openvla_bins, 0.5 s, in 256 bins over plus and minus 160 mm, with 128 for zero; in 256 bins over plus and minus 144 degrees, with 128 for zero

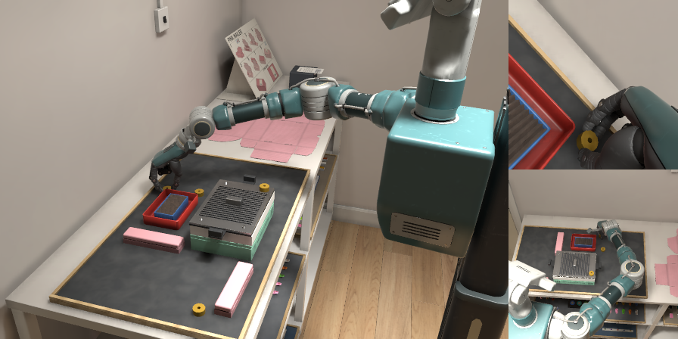R -247 51 1396, -1 88 48, -100 -2 2, 17, tips 15 31 124, 24 64 126, 6 64 125, -10 40 63, -21 40 56. Base. Camera 743, 2 -88 -48

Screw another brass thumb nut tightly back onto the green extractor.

129 114 121 128 128 128 8 128 128 128 128 128 128 128 128 128 128 129 125 127 128 125 128 128 128
